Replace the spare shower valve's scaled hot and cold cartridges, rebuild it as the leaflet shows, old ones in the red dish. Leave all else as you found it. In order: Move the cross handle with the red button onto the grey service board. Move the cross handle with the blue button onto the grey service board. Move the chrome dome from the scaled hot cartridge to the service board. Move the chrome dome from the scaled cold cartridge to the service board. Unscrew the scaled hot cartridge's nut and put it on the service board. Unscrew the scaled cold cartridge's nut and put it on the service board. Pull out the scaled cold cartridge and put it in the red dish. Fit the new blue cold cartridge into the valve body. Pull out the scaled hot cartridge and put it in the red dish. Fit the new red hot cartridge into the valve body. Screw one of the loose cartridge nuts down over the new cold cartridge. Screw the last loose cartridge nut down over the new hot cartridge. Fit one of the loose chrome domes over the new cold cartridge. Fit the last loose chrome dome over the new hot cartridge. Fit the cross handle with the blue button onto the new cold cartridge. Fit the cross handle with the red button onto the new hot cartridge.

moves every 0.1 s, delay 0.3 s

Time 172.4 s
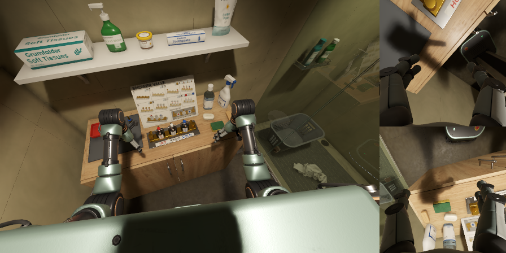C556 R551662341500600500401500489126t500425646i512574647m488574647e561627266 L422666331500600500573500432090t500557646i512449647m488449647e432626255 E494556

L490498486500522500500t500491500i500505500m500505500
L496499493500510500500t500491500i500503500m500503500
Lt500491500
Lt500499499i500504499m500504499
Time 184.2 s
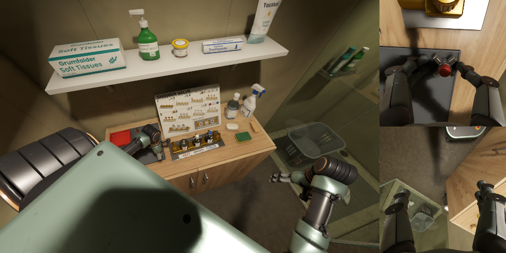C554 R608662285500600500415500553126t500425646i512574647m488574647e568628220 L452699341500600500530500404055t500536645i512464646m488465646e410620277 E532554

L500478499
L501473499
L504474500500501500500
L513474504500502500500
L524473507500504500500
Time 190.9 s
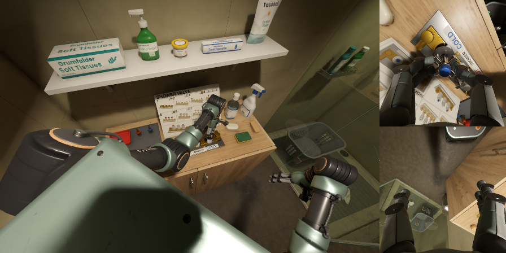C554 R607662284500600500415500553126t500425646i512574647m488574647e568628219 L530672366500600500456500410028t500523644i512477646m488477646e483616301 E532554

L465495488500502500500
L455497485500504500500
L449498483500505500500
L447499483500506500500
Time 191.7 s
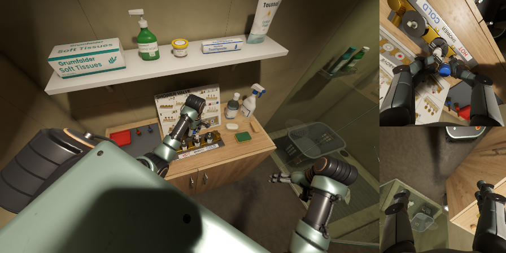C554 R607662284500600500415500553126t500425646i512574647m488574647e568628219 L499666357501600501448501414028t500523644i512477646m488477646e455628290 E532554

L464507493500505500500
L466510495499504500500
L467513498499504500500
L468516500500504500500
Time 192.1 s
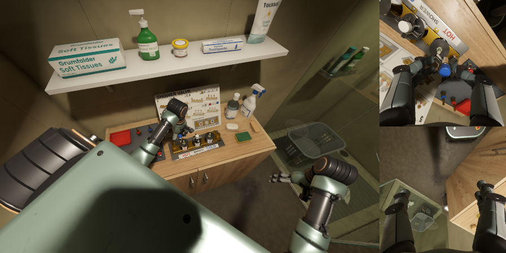C554 R608662284500600500415500553126t500425646i512574647m488574647e568628220 L482668352500600500442501419028t500523644i512477646m488477646e435627288 E532554

L469518502500504500500
L467523505500504500500
L463528507500504500500
L464530507500504500500
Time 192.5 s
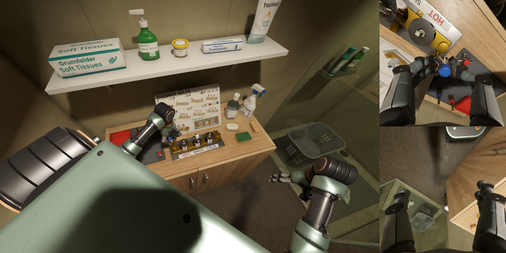C554 R608662284500600500415500553126t500425646i512574647m488574647e568628220 L470674352500600500437500422028t500523644i512477646m488477646e422623288 E532554

L467530506501503500500
L478527504
L487524501
L496518500
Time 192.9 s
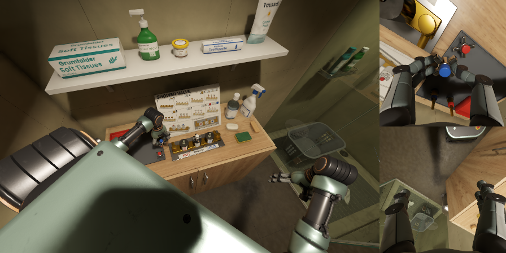C554 R608662284500600500415500553126t500425646i512574647m488574647e568628220 L455686354500600499433499426028t500523644i512477646m488477646e411618289 E532554

L500514499t500489497i500509498m500509498
L501507499t500496499i500503499m500503499
Lt500501500i500499500m500499500
Lt500502500i500498500m500498500
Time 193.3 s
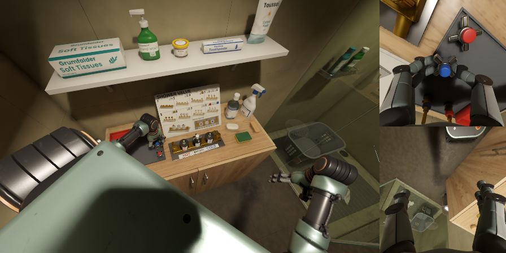C554 R608662284500600500415500553126t500425646i512574647m488574647e569628220 L448696356500600500432500427028t500523644i512477646m488477646e412618288 E532554

Lt500503500i500497500m500497500
Lt500504500i500496500m500496500
Lt500511500i500489500m500488500
Lm500490500
hold
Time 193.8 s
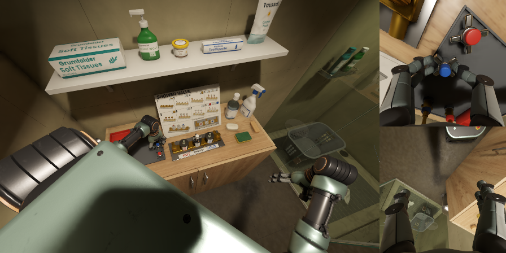C554 R608662285500600500415500553126t500425646i512574647m488574647e568628220 L448699356500600500432500427034t500526645i512475646m488475646e413619288 E532554

hold
hold
hold
L500490499
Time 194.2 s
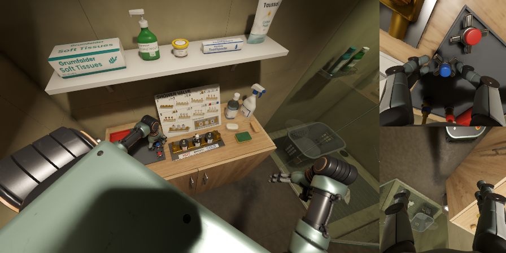C554 R608662284500600500415500553126t500425646i512574647m488574647e568628220 L448699356500600500432500427054t500536645i512465646m488465646e413619287 E532554

L500480499
L500475499
L502475498t500505500i500495500m500496500
L510476496500497500500t500508500i500493500m500493500
L520479494499491500500
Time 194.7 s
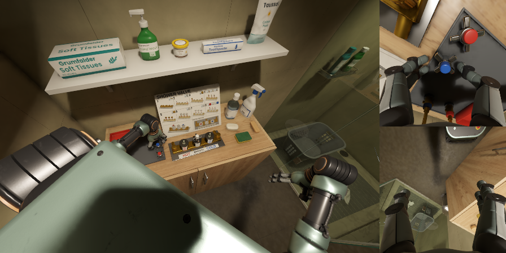C554 R608662284500600500415500553126t500425646i512574647m488574647e568628220 L448695356500600500432500427055t500537645i512464646m488464646e411617288 E532554

L531480492499480500500
L540479491500469500500
L543480490500461500500
L541482491500459500500
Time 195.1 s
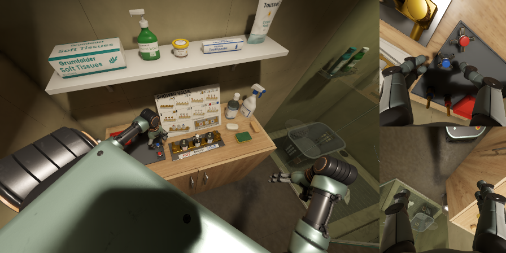C554 R608662284500600500415500553126t500425646i512574647m488574647e569628220 L453685355500600500437500423067t500543645i512459646m488459646e409616289 E532554

L539484493500461500500
L537487496500465501500
L533492500500473500500
L530496504500480500500
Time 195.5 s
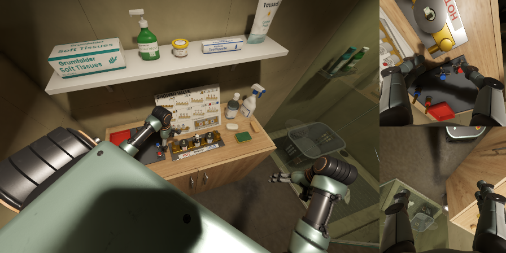C554 R608662285500600500415500553126t500425646i512574647m488574647e568628220 L470677351500600500484500401070t500544645i512458646m488457646e423624287 E532554

L524500505500489500500
L519503504500495500500
L509503502
hold
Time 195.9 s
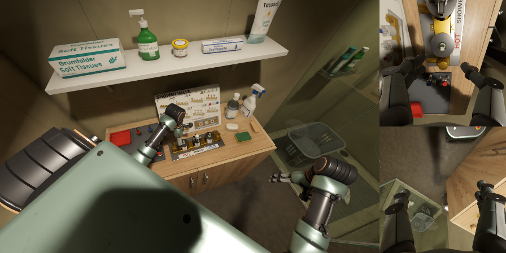C554 R608662285500600500415500553126t500425646i512574647m488574647e568628220 L484674352500600500526500404070t500544645i512458646m488457646e441628286 E532554

L499499499
hold
L500500499
L500509499
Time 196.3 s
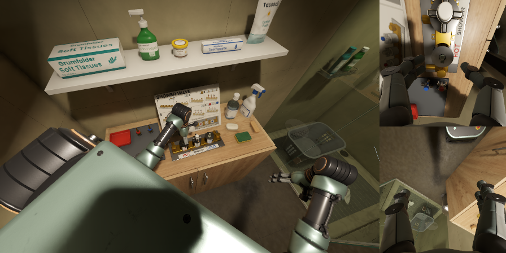C554 R607662284500600500415500553126t500425646i512574647m488574647e568628219 L489675353500600500531500405070t500544645i512458646m488457646e447629287 E532554

L501519499
L500525499
L500526499
L500521499
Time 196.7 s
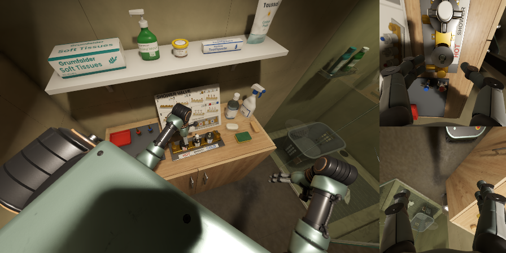C554 R608662284500600500415500553126t500425646i512574647m488574647e568628220 L490676353500600500531500405070t500544645i512458646m488457646e447629286 E532554

L499515499
L499507499
hold
hold
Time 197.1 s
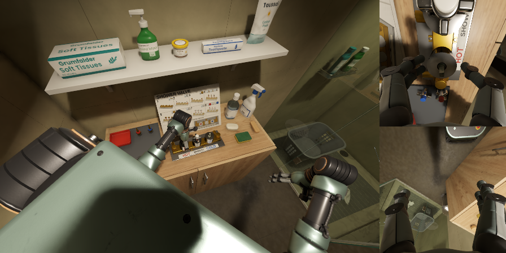C554 R608662284500600500415500553126t500425646i512574647m488574647e568628220 L490687353500600500530500405070t500544645i512458646m488457646e449629285 E532554

Lt500495500i500504500m500505500
Lt500487500i500512500m500512500
Li500512500m500512500
Lt500493500i500507500m500507500
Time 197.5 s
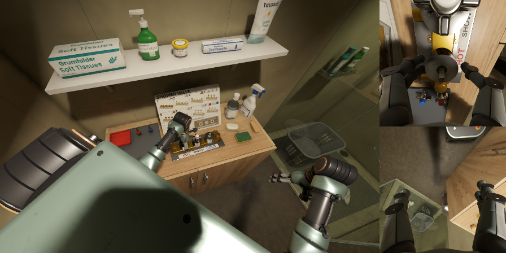C554 R608662284500600500415500553126t500425646i512574647m488574647e568628220 L490689353500600500530500405069t500544645i512458646m488458646e449629285 E532554

Lt500495500
Lt500486497i500509498m500509498
Lt500478494i500515496m500516496
hold
Lt500477494i500517496m500518496
Lt500478494
hold
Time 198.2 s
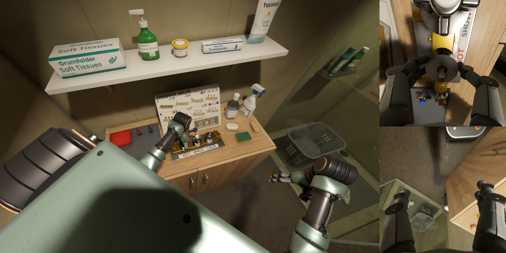C554 R608662284500600500415500553126t500425646i512574647m488574647e568628220 L490689353500600500530500405050t500534645i512467646m488466646e449629285 E532554

hold
L500490499
L500480499
L500472500
L499468499
L498467499
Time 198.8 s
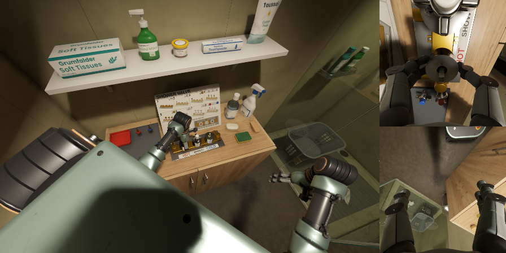C554 R608662284500600500415500553126t500425646i512574647m488574647e568628220 L490688353500600500530500405050t500534645i512467646m488466646e448629285 E532554

L495471498
L489478496
L482485494
L474494491
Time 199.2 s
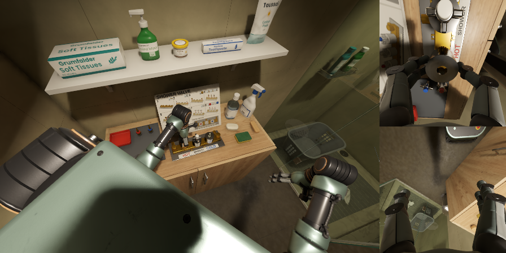C554 R607662284500600500415500553126t500425646i512574647m488574647e568628220 L489675353500600500531500405050t500534645i512467646m488466646e447629286 E532554

L466502489
L459508486
L454512483
L452514482500501500500
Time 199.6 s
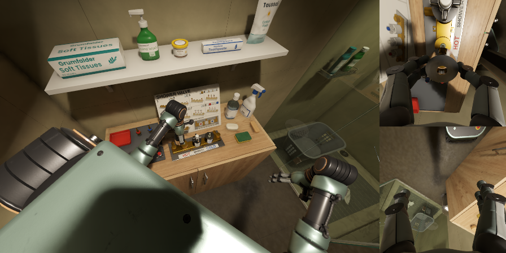C554 R607662284500600500415500553126t500425646i512574647m488574647e568628219 L481669350500600500531500405050t500534645i512467646m488467646e433627286 E532554

L452516483
L453517483
L455516483
L460515485
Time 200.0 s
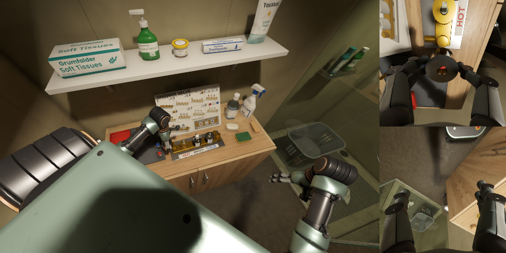C554 R608662284500600500415500553126t500425646i512574647m488574647e568628220 L461674344500600500530501404050t500534645i512467646m488467646e406615283 E532554

L464516486
L473517489
L481518492
L489519495
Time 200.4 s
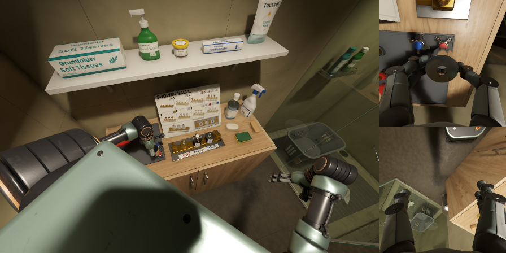C554 R608662285500600500415500553126t500425646i512574647m488574647e569628220 L445681338500600500530500404050t500534645i512467646m488467646e390601284 E532554

L495520497
L499517499
L500513499t500483496i500513498m500514498
Lt500494499i500504499m500505499
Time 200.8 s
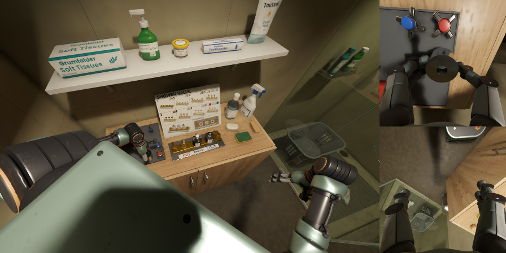C554 R608662285500600500415500553126t500425646i512574647m488574647e569628220 L436689335500600500530500404050t500534645i512467646m488467646e387597281 E532554

L500502498t500501500i500499500m500499500
L500502498500500500500t500503500i500498500m500498500
Lt500504500i500498500m500498500
L500499499t500504500i500497500m500497500
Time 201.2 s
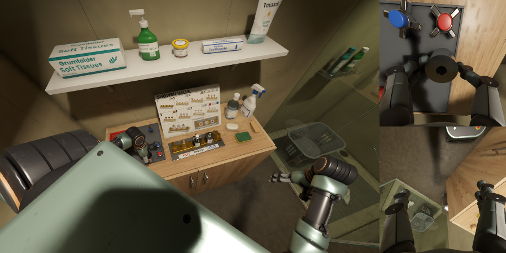C554 R608662285500600500415500553126t500425646i512574647m488574647e568628220 L435695335500600500530500404050t500533645i512466646m488466646e390603278 E532554

Lt500508500i500493500m500493500
Lm500494500
hold
hold
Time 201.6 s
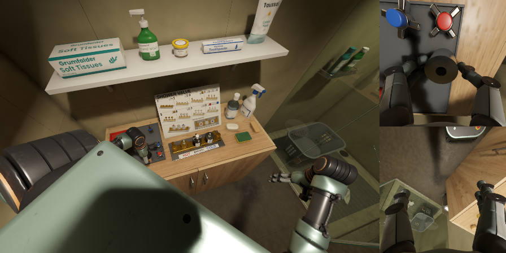C554 R608662285500600500415500553126t500425646i512574647m488574647e569628220 L435696334500600500530500404057t500538645i512463646m488463646e391603277 E532554

hold
hold
L500489499
L500479499
L503475500
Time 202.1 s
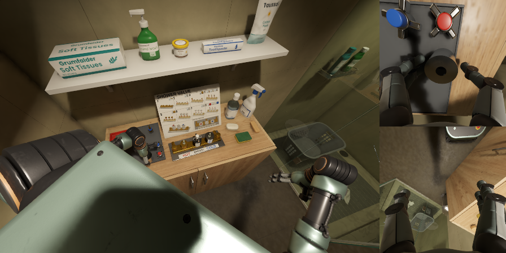C554 R608662285500600500415500553126t500425646i512574647m488574647e569628220 L435696334500600500530500404069t500544645i512458646m488457646e391603278 E532554

L508477501
L518479505
L530481509
L541482513
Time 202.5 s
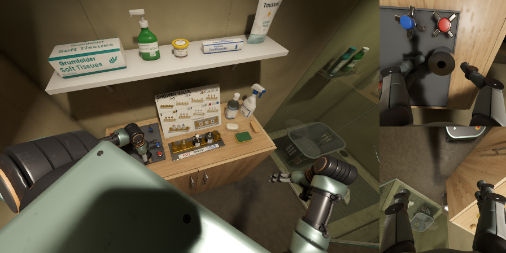C554 R608662285500600500415500553126t500425646i512574647m488574647e569628220 L436688335500600500530500404070t500544645i512458646m488457646e387597282 E532554

L548481516
L550481516
L550482517
L550485516
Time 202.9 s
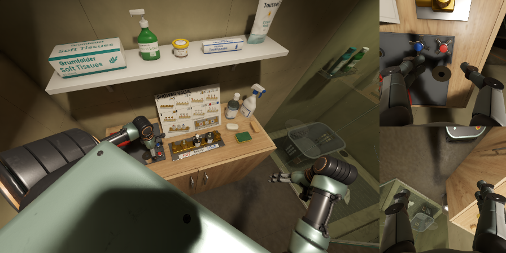C554 R608662285500600500415500553126t500425646i512574647m488574647e569628220 L450680340500600500530500404070t500544645i512457646m488457646e394605283 E532554

L550487516
L551489516
L552491516
L552494516
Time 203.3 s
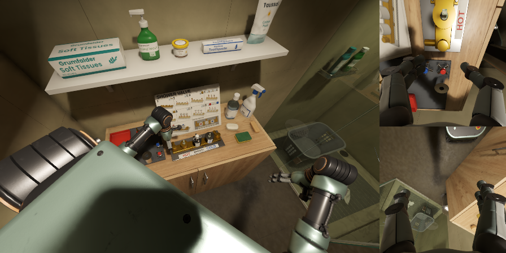C554 R608662285500600500415500553126t500425646i512574647m488574647e568628220 L472673347500600500530500404070t500544645i512457646m488457646e420623284 E532554

L552497516501499500500
L552498516
L552499515
L551499515
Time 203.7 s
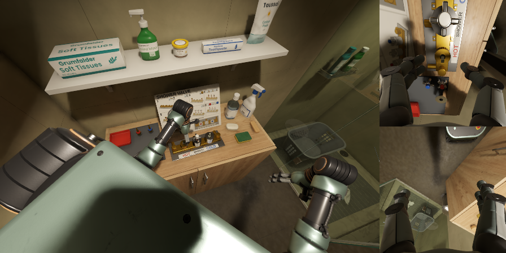C554 R607662284500600500415500553126t500425646i512574647m488574647e568628220 L494670355500600499530499405070t500544645i512457646m488457646e449628289 E532554

L548499515
L542501513
L532504509
L522508506
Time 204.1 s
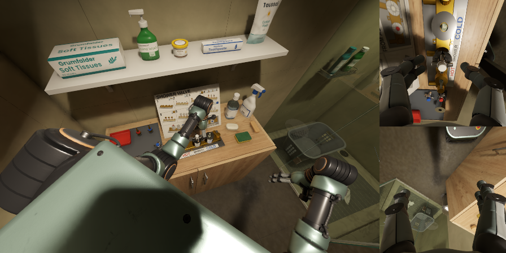C554 R607662284500600500415500553126t500425646i512574647m488574647e568628220 L516670362500600500530500405070t500544645i512457646m488457646e472623294 E532554

L511511503
L504508501
hold
hold
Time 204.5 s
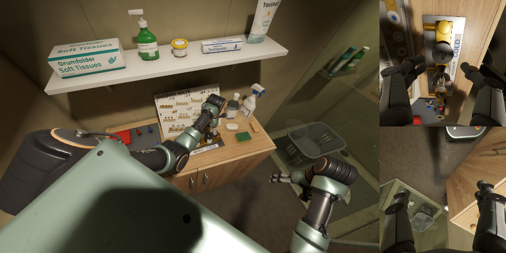C554 R607662284500600500415500553126t500425646i512574647m488574647e568628219 L529673366499600500530500405070t500544645i512457646m488457646e483616300 E532554

hold
L500509499
L500519499
L499525499
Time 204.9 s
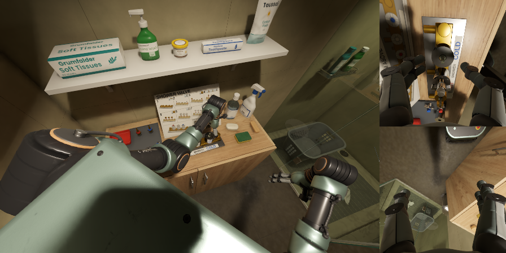C554 R607662284500600500415500553126t500425646i512574647m488574647e568628219 L530675366500600500530500405070t500544645i512457646m488457646e484616301 E532554

L499526499
L499522498
L499515498
L499506499
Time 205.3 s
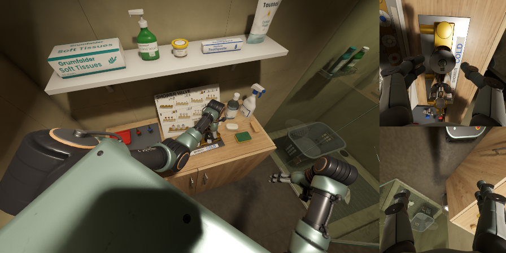C554 R607662284500600500415500553126t500425646i512574647m488574647e568628219 L530683366500600500530500405070t500544645i512457646m488457646e483615302 E532554

L499501499
hold
Lt500495500i500505500m500504500
Lt500487500i500512500m500512500
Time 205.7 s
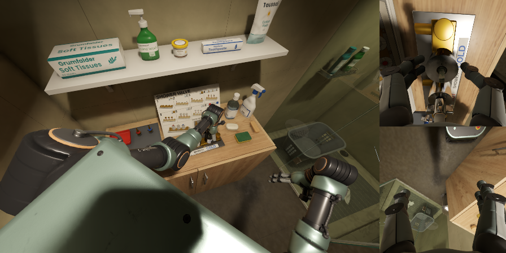C554 R607662284500600500415500553126t500425646i512574647m488574647e568628219 L530689366500600500530500405070t500544645i512457646m488457646e484615302 E532554

Li500512500m500512500
Lt500490500i500510500m500511500
Lt500496500i500503500m500503500
Lt500487497i500509498m500508498
Lt500478494i500515496m500515496
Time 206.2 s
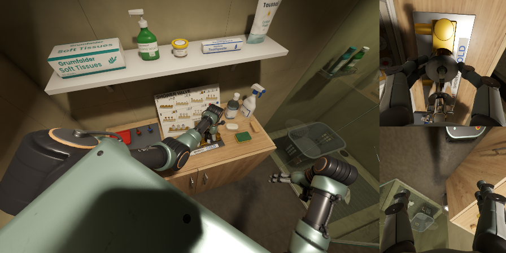C554 R607662284500600500415500553126t500425646i512574647m488574647e568628219 L530689366500600500530500405053t500535645i512466646m488465647e483615302 E532554

hold
Lt500477494i500517496m500518496
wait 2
L499490499
L499480499
L500471499
L499466499
